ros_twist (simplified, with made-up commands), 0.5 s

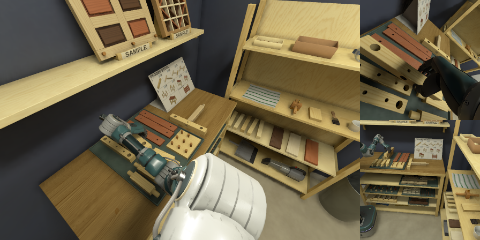R 493 -460 979, 3 1 -100, -24 -97 -2, 32, tips 16 23 124, 22 70 126, 4 70 125, -13 68 122, -27 65 109. Base. Head -68 44. Camera 85 -81 1604, 27 -67 -70, -93 -38 0

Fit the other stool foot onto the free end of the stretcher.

twist: {linear: {x: -0.130, y: -0.181, z: 0.025}, angular: {x: 0.01, y: -0.06, z: -0.05}}
gripper: {position: 0.016}
thumb: {thumb_x: 0.000, thumb_y: 0.000, thumb_z: 0.000}
index: {index_x: 0.000, index_y: 0.000, index_z: 0.000}
middle: {middle_x: 0.000, middle_y: 0.000, middle_z: 0.000}
ring: {ring_x: 0.000, ring_y: 0.000, ring_z: 0.000}
little: {little_x: -0.002, little_y: -0.001, little_z: 0.000}
cmd_vel: {linear: {x: 0.000, y: 0.000}, angular: {z: 0.000}}
head: {pan: 0.00, tilt: 0.00}
